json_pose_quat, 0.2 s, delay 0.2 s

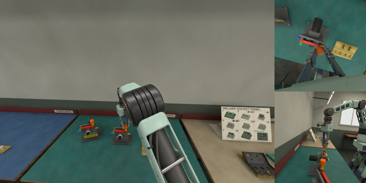R 503 343 227, 0 0 -100, 66 -75 0, 29. Base. Camera 10 153 769, 88 18 -44, 20 -98 0
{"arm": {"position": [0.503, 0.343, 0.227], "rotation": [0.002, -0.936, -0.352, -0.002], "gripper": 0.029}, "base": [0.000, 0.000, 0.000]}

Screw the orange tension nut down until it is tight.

{"arm": {"position": [0.503, 0.342, 0.228], "rotation": [0.001, -0.947, -0.323, -0.002], "gripper": 0.026}}
